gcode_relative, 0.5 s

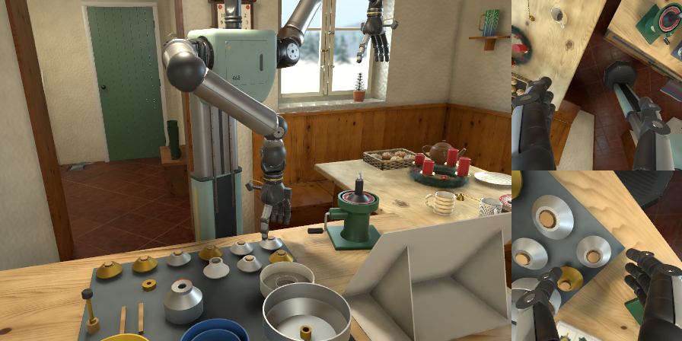R 464 -170 85, 0 1 -100, -41 91 1, 97, tips 0 -63 145, 23 51 147, 0 51 146, -23 52 146. L 364 429 567, 0 0 -100, 0 -100 0, 126, tips 0 76 145, 23 -74 147, 0 -74 147, -23 -74 147. Base. Camera 1231 -857 607, -74 60 -31, 63 77 -2

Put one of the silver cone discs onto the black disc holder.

T1 G91 G1 X-2.4 Y-4.1 Z-6.3 A0.0 B0.0 C0.0 S81.9
T1 M100 (thumb) 0.0 8.0 -0.7
T1 M100 (index) 0.0 -1.2 -0.1
T1 M100 (middle) 0.0 -1.7 -0.1
T1 M100 (ring) 0.0 -1.2 -0.1
T2 G91 G1 X0.0 Y0.4 Z-0.1
